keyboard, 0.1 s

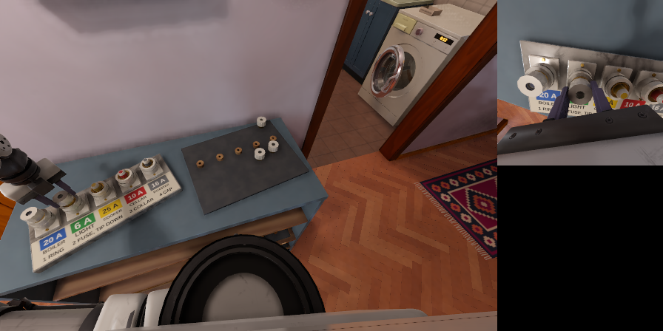R -553 531 275, 0 100 0, 53 0 85, 39. Base. Camera 1422, 0 80 60, 100 0 0

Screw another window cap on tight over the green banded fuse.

> e13 x9
